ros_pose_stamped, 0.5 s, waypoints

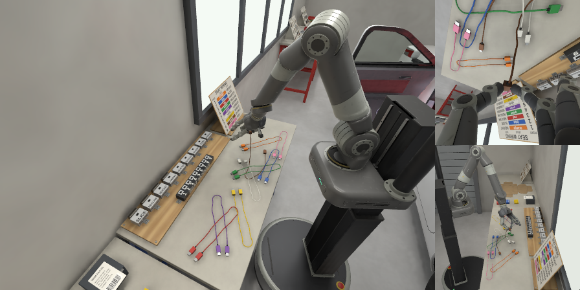R 391 -345 219, 6 -49 -87, 97 23 -6, 12, tips 0 -20 175, 30 108 170, 0 16 177, -30 94 176. Base. Camera 528 639 951, 4 -76 -65, -100 -4 -1
pose: {position: {x: 0.3911, y: -0.3447, z: 0.2194}, orientation: {x: 0.593, y: 0.764, z: -0.178, w: 0.180}}
gripper: {position: 0.0124}
thumb: {thumb_x: 0.0000, thumb_y: -0.0198, thumb_z: 0.1754}
index: {index_x: 0.0303, index_y: 0.1082, index_z: 0.1702}
middle: {middle_x: 0.0000, middle_y: 0.0159, middle_z: 0.1772}
ring: {ring_x: -0.0303, ring_y: 0.0942, ring_z: 0.1762}
base: {forward: 0.0000, left: 0.0000, turn_left: 0.000}

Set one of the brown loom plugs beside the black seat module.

pose: {position: {x: 0.4680, y: -0.2713, z: 0.2894}, orientation: {x: 0.510, y: 0.837, z: -0.118, w: 0.161}}
gripper: {position: 0.0009}
thumb: {thumb_x: 0.0000, thumb_y: -0.0081, thumb_z: 0.1705}
index: {index_x: 0.0303, index_y: 0.1080, index_z: 0.1705}
middle: {middle_x: 0.0000, middle_y: -0.0021, middle_z: 0.1692}
ring: {ring_x: -0.0303, ring_y: 0.0950, ring_z: 0.1760}
